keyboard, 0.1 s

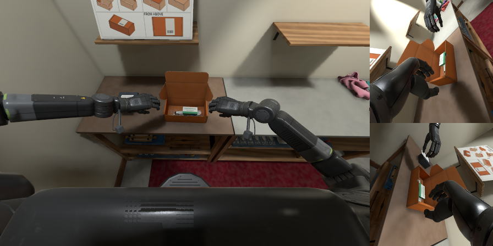R 159 502 361, -14 90 41, -90 -28 32, 36, tips 15 22 124, 21 73 125, 4 73 125, -12 74 122, -27 76 109. L -165 502 380, 17 90 40, -91 30 -28, 39, tips 15 -20 124, 21 -74 125, 4 -74 125, -13 -74 122, -27 -77 109. Base. Head 0 58. Camera 1411, 0 86 52, 100 0 0

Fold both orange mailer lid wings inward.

R> a4 r7 w12 i2 q3 l1 x1 thumb 0 -4 0 L> d6 r7 w10 i1 e4 j1 x1 index 0 1 0 middle 0 2 0
